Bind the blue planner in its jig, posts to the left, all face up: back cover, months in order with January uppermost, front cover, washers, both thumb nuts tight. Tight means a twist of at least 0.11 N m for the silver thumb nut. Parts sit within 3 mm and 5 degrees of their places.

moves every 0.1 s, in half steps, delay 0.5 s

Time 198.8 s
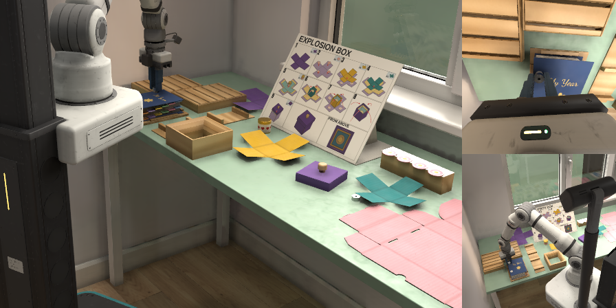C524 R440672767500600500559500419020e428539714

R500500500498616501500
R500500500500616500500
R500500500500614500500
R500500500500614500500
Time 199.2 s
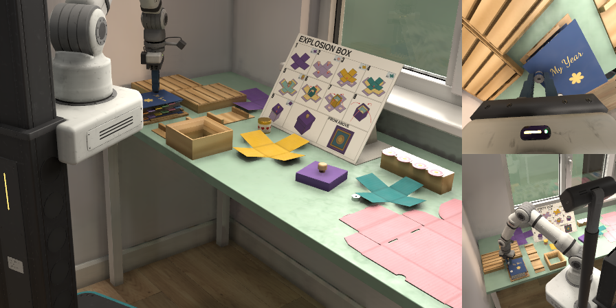C524 R440672767500600500481500402020e428539714

R500500500500616500500
R500500500500616500500
R500500500500616500500
R500500500500614500500
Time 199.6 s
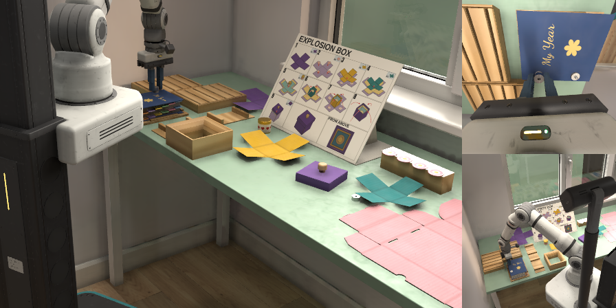C524 R440672767500600500415500447020e428539714

R500500500500614500500
R500500500500616500500
R500500500500616500500
R500500500501616502500
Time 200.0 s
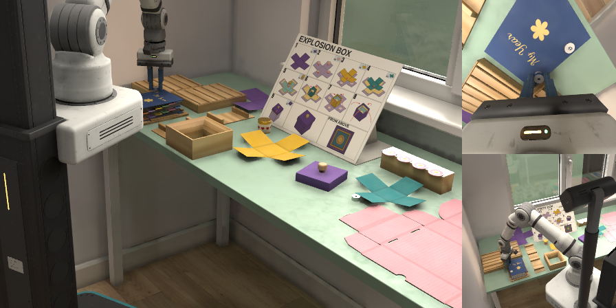C524 R440672767500600499404500526020e428539714

R500500500501614502500
R500500500500614500500
R500500500498616501500
R500500500498616501500
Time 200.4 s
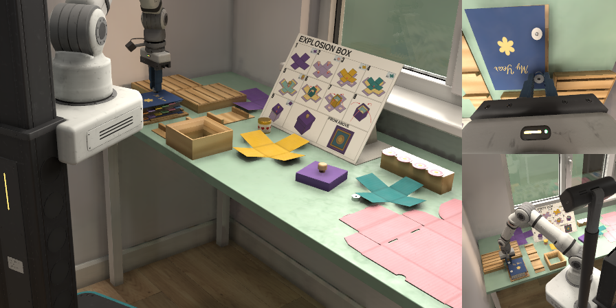C524 R440672767500600499454501589020e428539714

R500500500500616500500
R500500500500614500500
R500500500500610500500
R500500500500592500500
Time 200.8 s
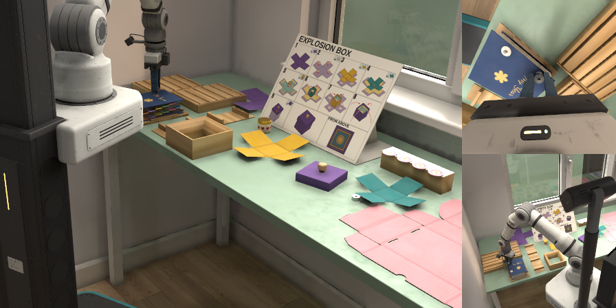C524 R440672767500600500533500594020e428539714

R500500500500568500500
R500500500500538500500
hold
hold
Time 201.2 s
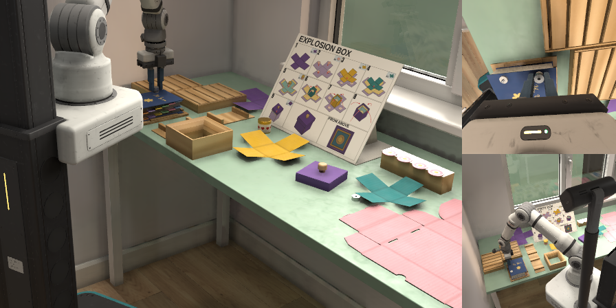C524 R440672767499600500592500540020e428539714

hold
R500500500500500500510
R500500500500500500508
hold
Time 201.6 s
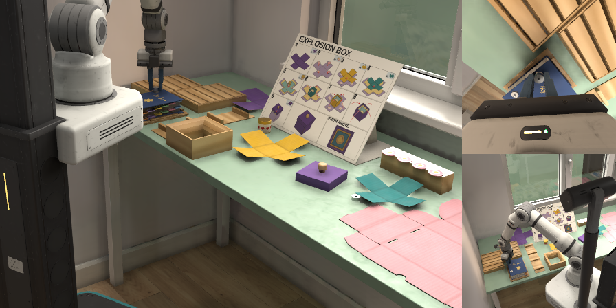C524 R440672767500600500600500499020e428539714

hold
hold
hold
R500500500500476500500
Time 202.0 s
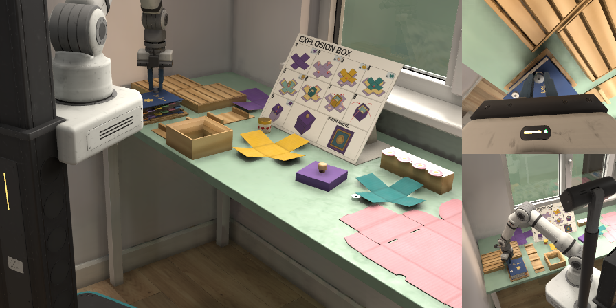C524 R440672767500600500600500499028e428539714

R500500500500450500500
R500500500500420500500
R502498499500400500500
R500498497500388500500
R499500498500386500500
R500500500500384500500
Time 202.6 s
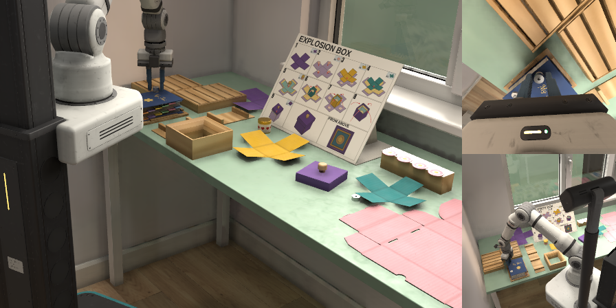C524 R440672767500600500599500510028e428539714

R500500500500384500500
R500500500500384500500
R500500500502386499500
R500498500502386499500
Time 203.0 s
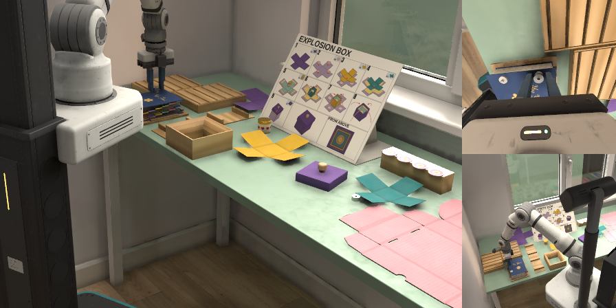C524 R440672767499600500569501573028e428539714

R500498500500384500500
R500500500500384500500
R500500500500386500500
R499500498500386500500
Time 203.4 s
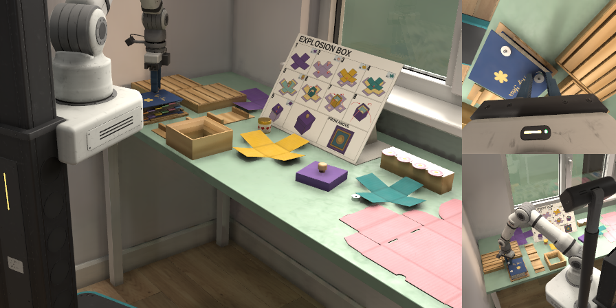C524 R440672767500600499493501600028e428539714

R499498498500384500500
R500500500500384500500
R500500500500386500500
R500500500500386500500
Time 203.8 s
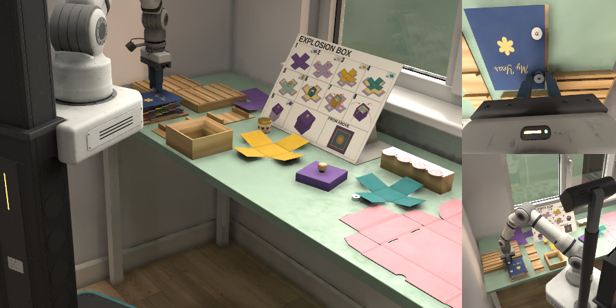C524 R440672767500600500422500563028e428539714

R500500500502384499500
R500500500502384499500
R500498500500386500500
R500498500500386500500
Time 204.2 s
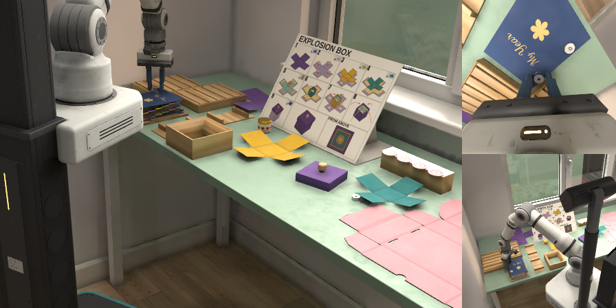C524 R440672767500600500401500486028e428539714

R500500500502384499500
R500500500502384499500
R500500500500386500500
R500500500500386500500
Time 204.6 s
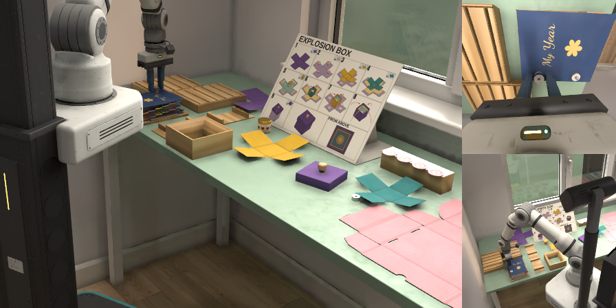C524 R440672767500600500443500418028e428539714

R502500499500388500500
R499498498500406500500
R500498500500432500500
R500500500500464500500
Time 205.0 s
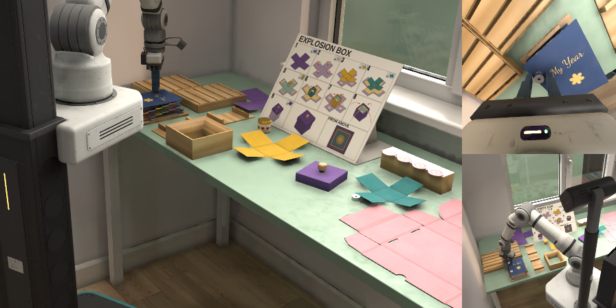C524 R440672767500600500522500402028e428539714

hold
hold
hold
R499498498500500500472
